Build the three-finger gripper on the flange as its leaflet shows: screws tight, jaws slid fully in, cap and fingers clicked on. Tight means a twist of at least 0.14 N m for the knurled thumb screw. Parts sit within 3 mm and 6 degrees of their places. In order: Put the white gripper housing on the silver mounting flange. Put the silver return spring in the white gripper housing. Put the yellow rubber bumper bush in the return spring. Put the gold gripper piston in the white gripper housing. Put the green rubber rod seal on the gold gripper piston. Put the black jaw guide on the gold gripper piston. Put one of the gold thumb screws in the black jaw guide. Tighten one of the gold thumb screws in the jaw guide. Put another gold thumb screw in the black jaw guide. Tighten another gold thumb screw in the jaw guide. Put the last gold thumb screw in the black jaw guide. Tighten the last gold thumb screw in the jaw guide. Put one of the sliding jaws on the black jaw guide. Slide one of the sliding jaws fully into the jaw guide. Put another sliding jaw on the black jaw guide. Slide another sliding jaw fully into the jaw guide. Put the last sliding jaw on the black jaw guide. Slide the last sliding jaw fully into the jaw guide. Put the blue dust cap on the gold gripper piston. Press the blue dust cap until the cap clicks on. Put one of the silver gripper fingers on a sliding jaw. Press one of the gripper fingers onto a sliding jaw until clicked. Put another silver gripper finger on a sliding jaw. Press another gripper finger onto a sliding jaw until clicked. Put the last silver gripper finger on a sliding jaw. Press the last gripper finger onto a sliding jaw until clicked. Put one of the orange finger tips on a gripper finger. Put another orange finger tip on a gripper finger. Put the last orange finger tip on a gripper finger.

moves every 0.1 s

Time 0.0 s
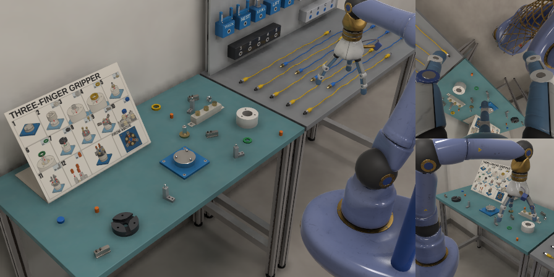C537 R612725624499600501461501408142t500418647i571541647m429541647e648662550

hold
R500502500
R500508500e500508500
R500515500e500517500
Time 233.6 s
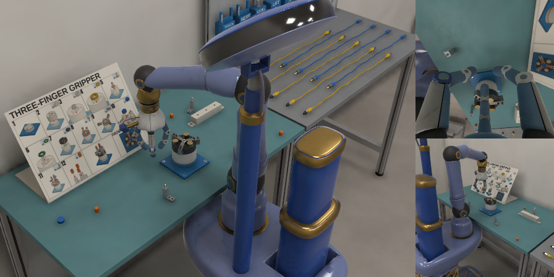C537 R459762578501600502491499600036t500474646i522513647m477513646e530683544

R450509464499506502500
R450510464500506502500
R450511463500507501500
R450511463499507501500
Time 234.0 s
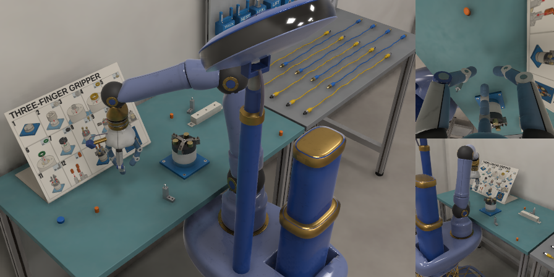C537 R437766562501600501501499600036t500474646i522513647m477513646e516685561

R450512464499506502500
R450513464500506502500
R450515464500506501500
R451516464500506501500e445530499
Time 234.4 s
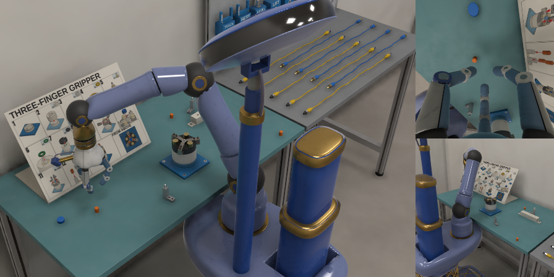C537 R416771546501600501510499599036t500474646i522513647m477513646e492695569

R453518466500506502500
R456520468500505502500
R466520476500504501500
R478518485500503501500
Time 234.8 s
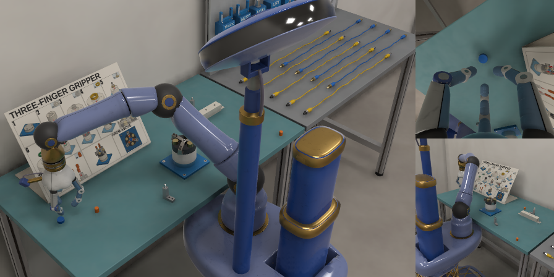C537 R398778532501600500518499598036t500474646i522513647m477513646e473708563

R489512493
R496507498
hold
hold
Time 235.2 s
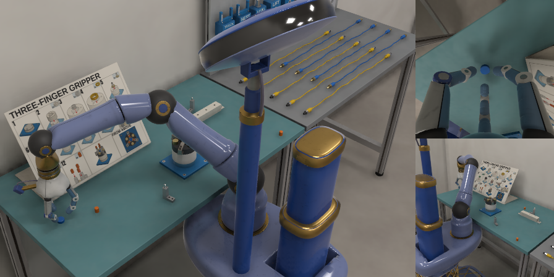C537 R396782530500600500519500598036t500474646i522513647m477513646e470710562

hold
R500505500
R500510500499500501500
R500512501
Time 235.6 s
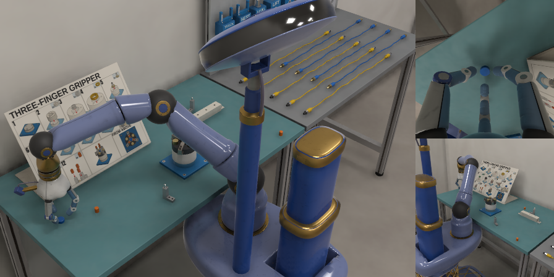C537 R395784530499600500519500598036t500474646i522513647m477513646e470711562

R501510501
R500508500
R500506500
hold
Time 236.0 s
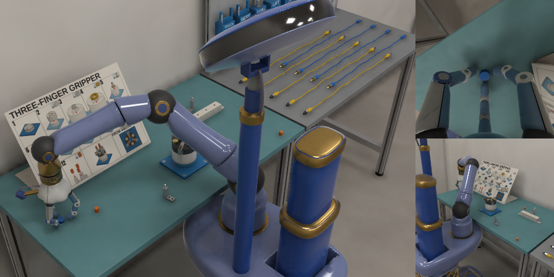C537 R396788531499600499519501598036t500474646i522513647m477513646e470711563

R500501500
hold
Rt500504500i495497500m504498500
hold
Rt500504500m504498500
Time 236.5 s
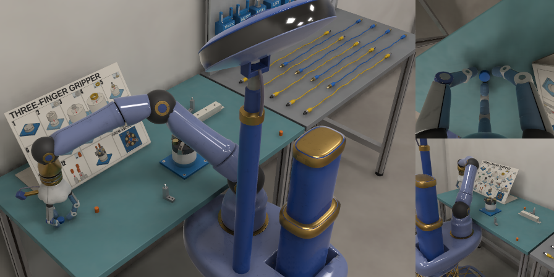C537 R395788531499600499519501598030t500477646i520511647m480511646e470711563

Rt500504500i495497500m504498500
Rt500504500i495497500m504498500
Rt500504500i495497500m504498500
Rt500504500i495497499m504498500
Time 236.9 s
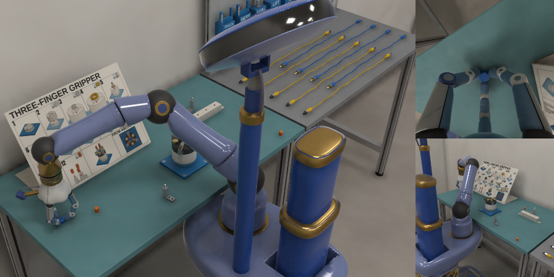C537 R395788531499600499519501598020t500482646i515509647m484509647e470711563

Rt500499500i498499499m501500500
Rt500503498i495497497m505497497
Rt500505498i493496496m507496496
Rt500505498
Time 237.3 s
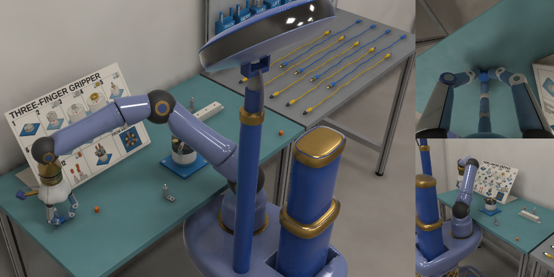C537 R395788531499600499519501598018t500482646i513508646m485508646e470711563

hold
hold
R500496500
R502491501
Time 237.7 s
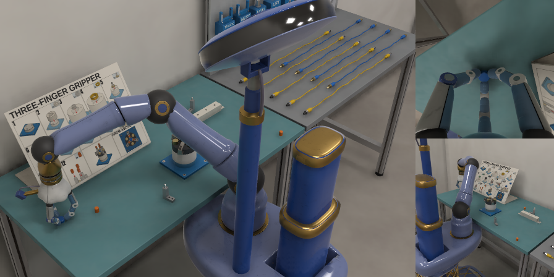C537 R396787531499600499519501598018t500482646i513508646m485508646e470711563

R509486506
R518481514e519483511
R530478523e531475516
R540477530500501500500e542469515
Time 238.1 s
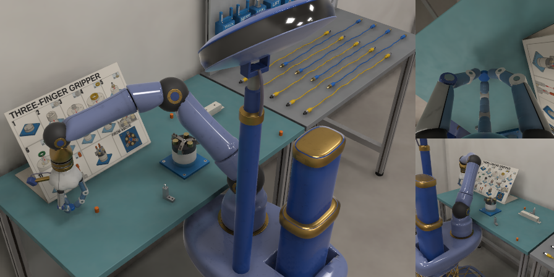C537 R405779538498600500519501598018t500482646i513508646m485508646e478704567

R545478533
R546480534
R546481535
R547482535500501499500
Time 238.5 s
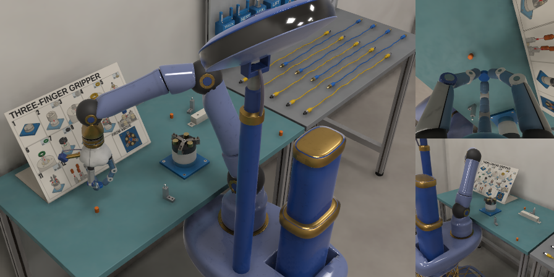C537 R425771553497600500520501598018t500482646i513508646m485508646e501690568

R547484535
R547484535
R548485535500501498500
R548485535
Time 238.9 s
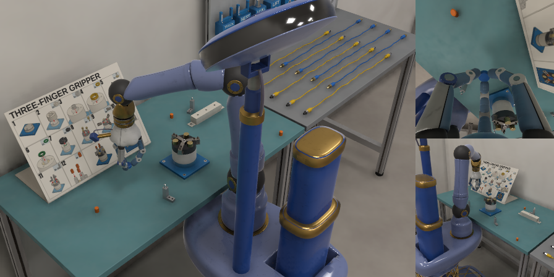C537 R445764568498600500522500598018t500482646i513508646m485508646e522683555

R548486536
R548487536
R547488536500501499500
R547489536
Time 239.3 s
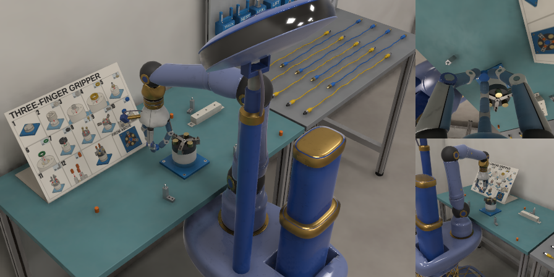C537 R465759584498600500522500597018t500482646i513508646m485508646e532683540

R548492536
R545495533
R536500526
R525505518
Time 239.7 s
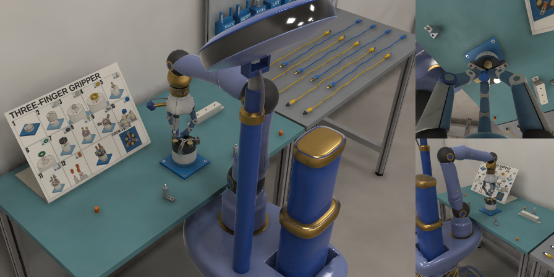C537 R483758597498600500523500597018t500482646i513508646m485508646e535684535

R512506510
R504505504500501499500
Rt500505498i495496498m505496498
R500501500
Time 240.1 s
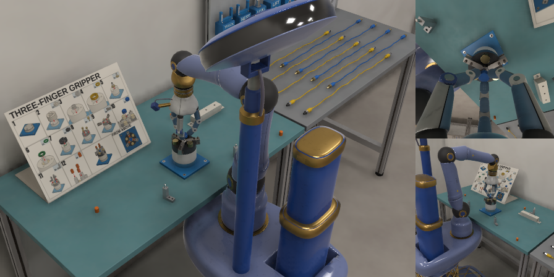C537 R485760598499600500523500597018t500482646i513507646m485508646e535684536

hold
hold
R499504501499500501500
R499508502498499502500
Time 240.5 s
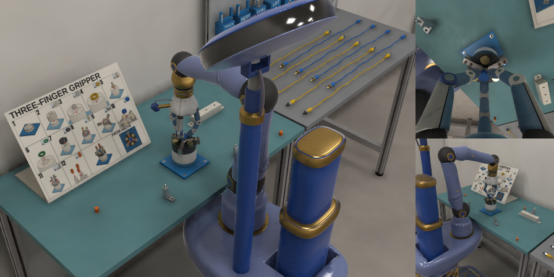C537 R484761599498600499523501597018t500482646i513507647m484508646e535684536

R499509502498499501500
R500507501
R500504500
hold
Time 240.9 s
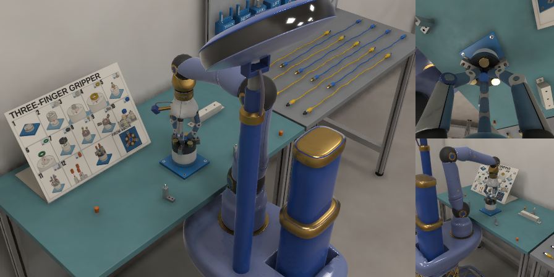C537 R484764599498600498522503597018t500482646i513507647m484508646e535684538

hold
Rm506497497
Rt500504498i496497498m505498498
Rt500501499i499499499m502499499
Rt500499500i501500500m499500500
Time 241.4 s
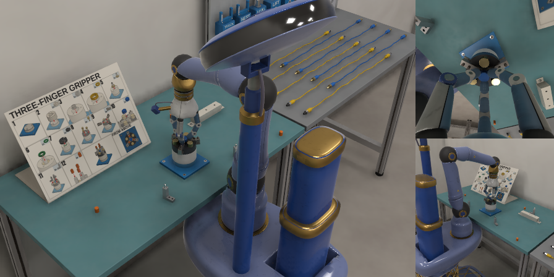C537 R484764599498600498522503597018t500482646i514507647m485508646e535684538

Rt500499500i501501500m498500500
Rt500498500i501501500m498501500
Rt500498500i502501500m498501500
hold
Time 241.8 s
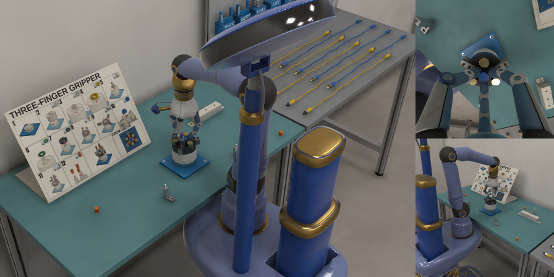C537 R484764599498600498522503597023t500480646i515508647m482509646e535684538

Rt500500501i503502500
Rm500501500
R500497500502500499500
R501494499504500498500
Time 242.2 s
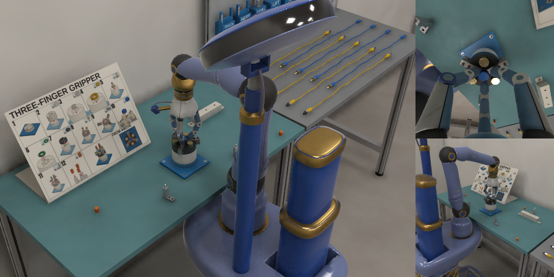C537 R484763599499600500523501597025t500480647i518510647m482510647e535684538

R501493498503500498500t500499500
R500493499
hold
hold
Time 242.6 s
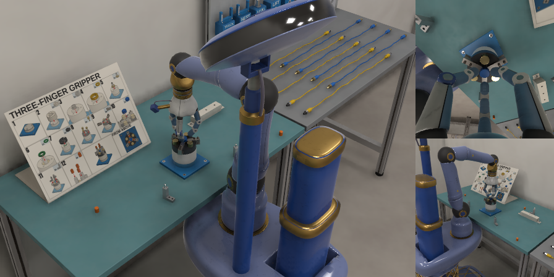C537 R484761599500600502523499597026t500479647i518510647m482510647e535684536

hold
Rt500506500i495497500m504498500
hold
Rt500506500i495497500m504498500
Rt500506500i495497500m505497500
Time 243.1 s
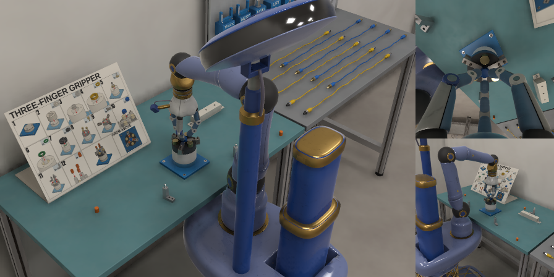C537 R484761599500600501523499597016t500485647i513508647m486508647e535684536

Rt500506500i495497500
Rt500506500i495497500m505497500
Rt500506500i494497500m505497500
Rt500506499i494497499m505497499
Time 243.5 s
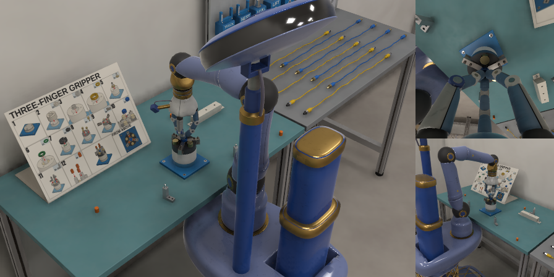C537 R484761599500600501523499597002t500492647i508504647m491505647e535684536

R500501500m505497499
R500504500t500502499i498498499
R500507500t500505497i494496496m505497497
R501508500t500510495i489493493m510494494
